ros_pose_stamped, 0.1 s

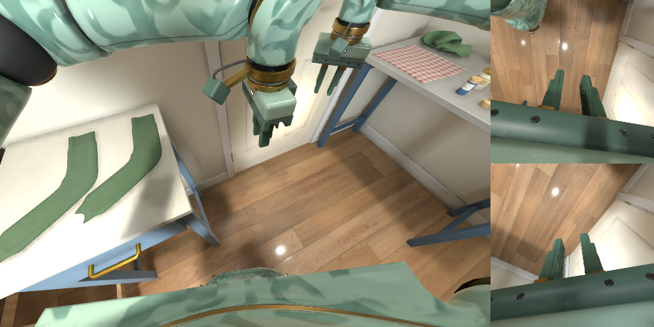R 588 -272 968, 0 0 -100, 39 92 0, 24. L 420 -66 986, 0 0 -100, 98 20 0, 24. Base. Head -6 57. Camera 183 -8 1251, 54 -6 -84, -11 -99 0
right_pose: {position: {x: 0.5884, y: -0.2718, z: 0.9679}, orientation: {x: 0.198, y: 0.980, z: -0.002, w: 0.002}}
right_gripper: {position: 0.0241}
left_pose: {position: {x: 0.4196, y: -0.0664, z: 0.9860}, orientation: {x: 0.633, y: 0.774, z: 0.002, w: 0.001}}
left_gripper: {position: 0.0243}
base: {forward: 0.0000, left: 0.0000, turn_left: 0.000}
head: {pan: -0.108, tilt: 0.996}

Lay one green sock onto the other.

right_pose: {position: {x: 0.5883, y: -0.2720, z: 0.9679}, orientation: {x: 0.198, y: 0.980, z: -0.002, w: 0.002}}
left_pose: {position: {x: 0.4196, y: -0.0665, z: 0.9859}, orientation: {x: 0.633, y: 0.774, z: 0.002, w: 0.001}}
base: {forward: 0.0011, left: 0.0027, turn_left: 0.011}
